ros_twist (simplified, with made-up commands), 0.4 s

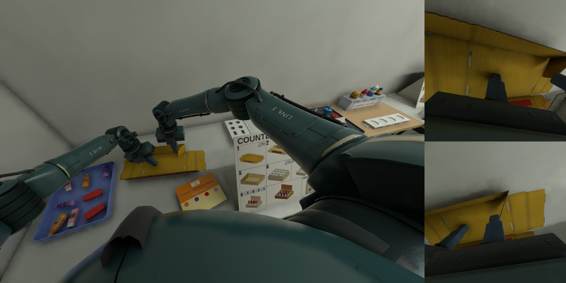R 560 -48 64, -1 0 -100, -29 -96 0, 0. L 559 63 15, -8 -33 -94, -27 -90 34, 0. Base. Head -24 47. Camera 99 -32 572, 62 -28 -73, -41 -91 0

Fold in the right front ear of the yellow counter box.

right_twist: {linear: {x: -0.193, y: -0.054, z: 0.019}, angular: {x: 0.00, y: 0.00, z: 0.00}}
right_gripper: {position: 0.000}
left_twist: {linear: {x: 0.000, y: 0.000, z: 0.000}, angular: {x: 0.00, y: 0.00, z: 0.00}}
left_gripper: {position: 0.000}
cmd_vel: {linear: {x: 0.000, y: 0.000}, angular: {z: 0.000}}
head: {pan: 0.00, tilt: 0.00}
